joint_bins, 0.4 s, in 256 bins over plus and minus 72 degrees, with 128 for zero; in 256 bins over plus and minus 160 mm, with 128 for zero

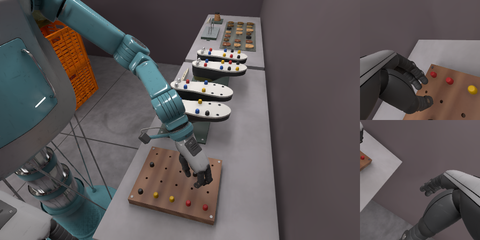R joints 29 34 -29 137 24 -107 46, 407 -197 240, 0 0 -100, 100 0 0, 96, tips 15 -12 123, 21 106 124, 4 106 125. L joints 48 21 -61 79 31 -56 28, 549 85 72, -1 0 -100, -92 40 1, 23, tips 15 -28 124, 24 -65 125, 6 -66 126. Torso joints 401. Base. Camera 627 -218 586, -26 68 -68, 94 34 -1

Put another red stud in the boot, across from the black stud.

128 128 128 128 128 128 128 255 128 128 128 128 128 128 128 128 128 127 114 124 106 124 141 125 61 128 128 128 128 128 128 128 128 128 128 128 128 128
